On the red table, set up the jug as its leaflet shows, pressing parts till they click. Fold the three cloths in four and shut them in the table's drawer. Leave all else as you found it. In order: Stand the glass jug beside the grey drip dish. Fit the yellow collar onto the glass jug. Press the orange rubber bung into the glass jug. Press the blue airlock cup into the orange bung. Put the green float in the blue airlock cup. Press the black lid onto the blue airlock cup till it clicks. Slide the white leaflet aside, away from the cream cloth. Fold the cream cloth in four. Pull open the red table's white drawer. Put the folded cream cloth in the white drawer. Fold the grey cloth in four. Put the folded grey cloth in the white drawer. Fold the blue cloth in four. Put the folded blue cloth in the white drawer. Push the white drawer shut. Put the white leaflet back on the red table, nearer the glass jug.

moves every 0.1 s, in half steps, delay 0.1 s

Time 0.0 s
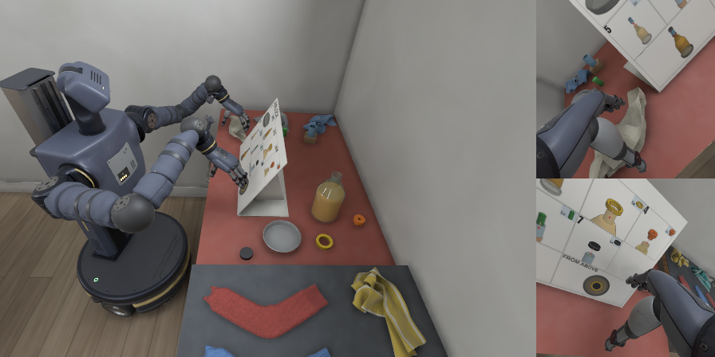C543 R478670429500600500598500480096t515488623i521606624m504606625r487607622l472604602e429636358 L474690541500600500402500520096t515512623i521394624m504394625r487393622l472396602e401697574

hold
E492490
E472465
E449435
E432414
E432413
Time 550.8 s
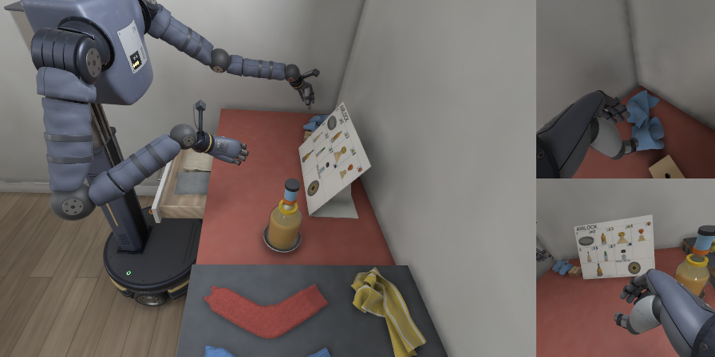C543 R483649443516570569598499478025t515527625i521567625m504567625r487568621l473570609e391637365 L566664565539591487466501406039t515480624i521426626m504426625r487426622l473424609e458614546

R500552500e497544501 L500552500e501542496
R500552500e497542501 L500552500e501540496
R500542500e500540500 L500542500e501540498
R500538500e500540500 L500536500e500540500
R500538500e500540500 L500538500e500540500
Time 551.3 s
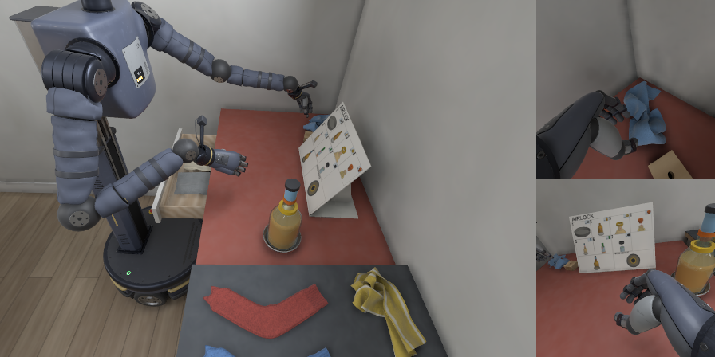C543 R483662443516570569598499478025t515527625i521567625m504567625r487568621l473570609e391648365 L566677565539591487466501406039t515480624i521426626m504426625r487426622l473424609e458625546

R500540500e500540500 L500540500e500540500
R500536500e503540499 L500534500e499540502
R498524499e507538498 L500522500e498536506
hold
hold
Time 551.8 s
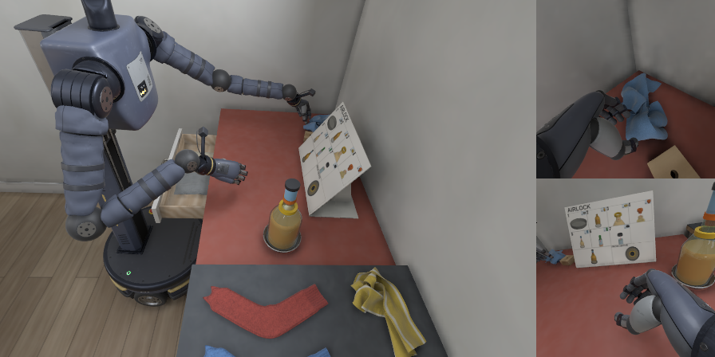C543 R483671443516570569598500478025t515527625i521567625m504567625r487568621l473570609e391659365 L566686565539591487466501406039t515480624i521426626m504426625r487426622l473424609e458636547

hold
R500502500 L498502499
hold
L500506500
L503516499
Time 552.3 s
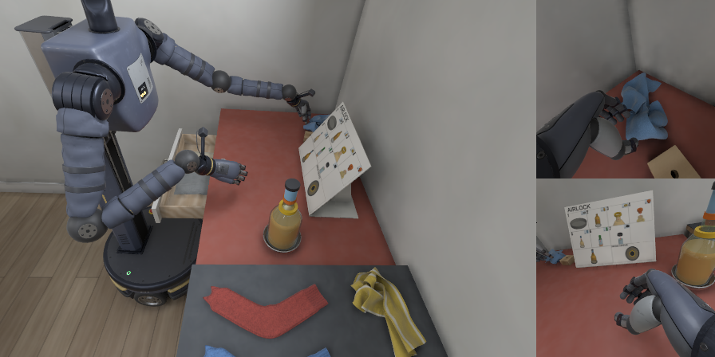C543 R483671443516570569598499478025t515527625i521567625m504567625r487568621l473570609e392660365 L566686565539591487466501406039t515480624i521426626m504426625r487426622l473424609e458637547

L505526498
L506532496499500502500
L505530498
L503522499
L501514498
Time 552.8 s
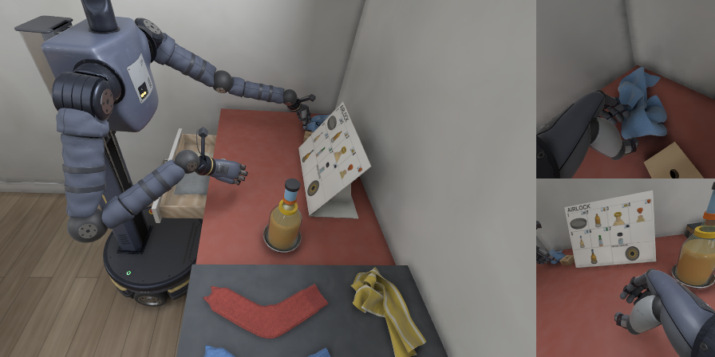C543 R483671443516570569598499478025t515527625i521567625m504567625r487568621l473570609e392660365 L567693564538592486466500406039t515480624i521426626m504426625r487426622l473424609e460635543

L501510498
L500510500
L500510500
L500510500
L501506498
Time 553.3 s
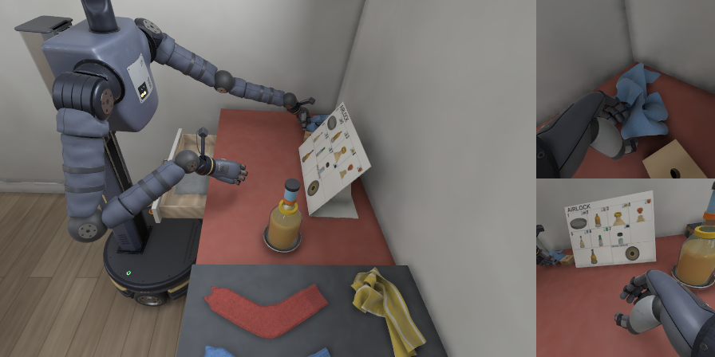C543 R483671443516570569598499478025t515527625i521567625m504567625r487568621l473570609e392660365 L567696564538592486466500406039t515480624i521426626m504426625r487426622l473424609e462634541

hold
hold
hold
Lt500495500i500507500m500505500r500505500l500506500
hold
Lt500495500i500507499m500505500r500505500l500506500
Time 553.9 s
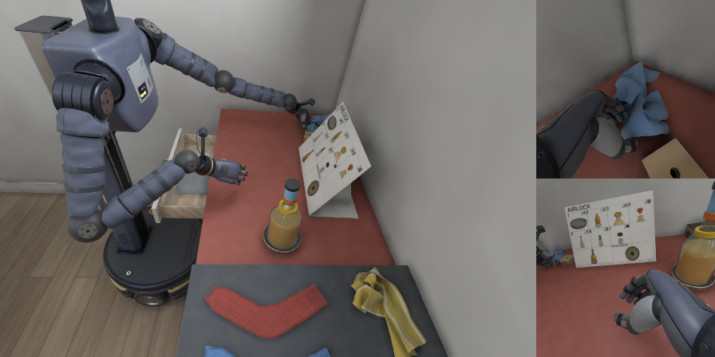C543 R483671443516570569598499478025t515527625i521567625m504567625r487568621l473570609e392660365 L567697564538592487466500406033t515478624i521430626m504429625r488428621l472427609e462633541

Lt500496500i500507499m500505500r500505500l500505500
Lt500496500i500506500m500505500r500505500l500505500
Lt500496500m500505500r500505500l500505500
Lt500496500i500504500m500505500r500505500l500505500
Lt500496500i500506500m500505500r500504500l500504500
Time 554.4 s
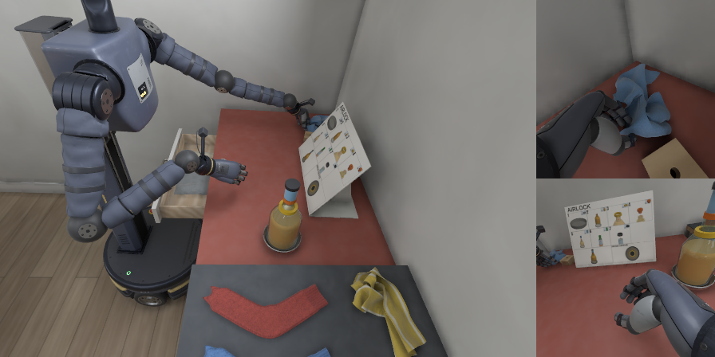C543 R483671443516570569598499478025t515527625i521567625m504567625r487568621l473570609e392660365 L567697564538592487466500406019t515471624i521439626m504437625r488435621l472435609e462633541

Lt500496500m500505500r500504500l500504500
Lt500496500i500506500m500505500r500504500l500504500
Lt499496500i500506500m500505500r500504500l500504500
Lt499495500i500506500m500505500r500504500l500504500
Lt500495500i500507499m500505500r500504500l500505500
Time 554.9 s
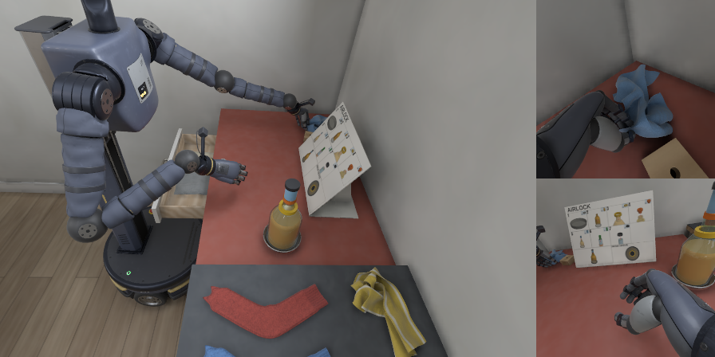C543 R483671443516570569598499478025t515527625i521567625m504567625r487568621l473570609e392660365 L567697564538592486466500406005t515466624i521447626m504445625r488442621l472442609e462633541

Lt500495500i500506498m500506500r500504500l500505500
Lt500494500m500506500r500504500l501505500
Lt500493499m500506499r500504500l501505500
Lt500493498m501503499r500507500
Lt501491497i499506498m501503498
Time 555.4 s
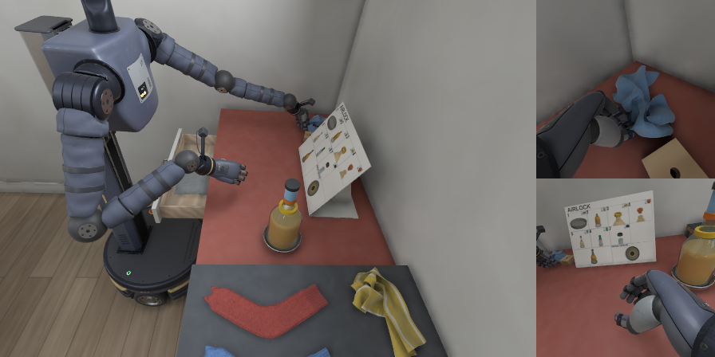C543 R483671443516570569598499478025t515527625i521567625m504567625r487568621l473570609e392660365 L567697564538592486466500406000t515464626i522449626m503450627r488448621l473450609e462633541

hold
hold
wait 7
R500496500 L500496500
R500484500e500484500 L500484500e500482500
R500468500e500466500 L500468500e503464499
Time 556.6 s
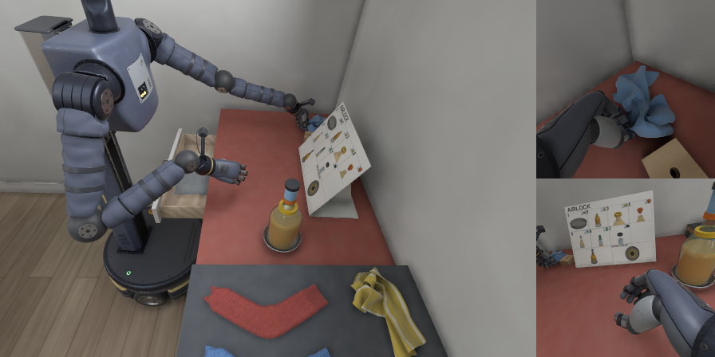C543 R483671443516570569598499478025t515527625i521567625m504567625r487568621l473570609e392660365 L567697564538592486466500406000t515464625i521450625m504450626r488453621l473451609e462634541

R498454499e500458500 L500454500e500456500
R498448499e504458499 L498446499t501490497e496462505
R500450500e504458499 L499448502e496462505
R500458500e502460501 L499458502e499460502
R500462500e499460502 L500464500e500460500
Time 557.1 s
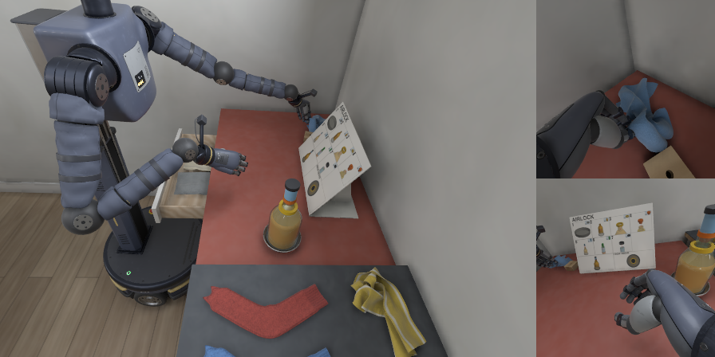C543 R483659443516570569598499478025t515527625i521567625m504567625r487568621l473570609e392649365 L567685564538591486466500406000t515464625i521450626m504450626r488453621l473451609e462623542

R500462500e499460502 L500462500t501489497e501460498
R500460500e500460500 L500458500e500460500
R500464500e500460500 L498464499e501460498
R500476500e496462501 L500476500i499506498e505458493
Lm500504498
